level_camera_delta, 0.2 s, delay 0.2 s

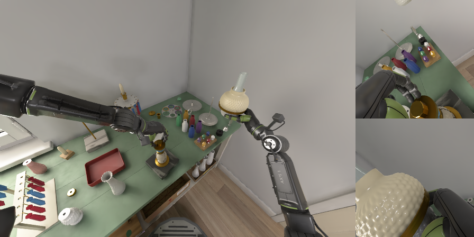R 258 375 453, -82 11 57, 57 0 82, 72, tips 15 5 124, 23 92 125, 6 93 125, -10 43 56, -22 41 51. L -89 463 333, 0 100 -1, -75 0 -66, 37, tips 15 -21 124, 24 -72 125, 6 -73 126, -10 -40 66, -22 -39 59. Base. Head 1 43. Camera 666, 0 68 73, 100 0 0

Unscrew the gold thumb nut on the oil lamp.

R500498499500500500485t507556483i497470497m501469494r499499500l500500500 L500499501500524500501t500500500i500500500m500500500r500500500l500500500 B500500500 E500500
